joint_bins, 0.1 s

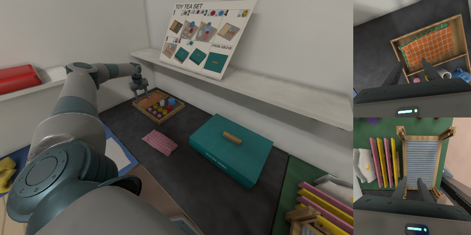R joints 103 79 -88 135 -77 97 -21, 393 -387 982, 0 3 -100, -98 21 0, 37. L joints 101 69 -120 58 -80 69 60, 588 766 842, 10 9 -99, 96 -29 7, 66. Torso joints 644. Base. Head 38 42. Camera 120 52 1375, 58 46 -67, 62 -79 0

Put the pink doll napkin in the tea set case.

128 128 128 128 128 128 128 73 131 131 128 136 124 131 126 121 128 128 128 128 128 128
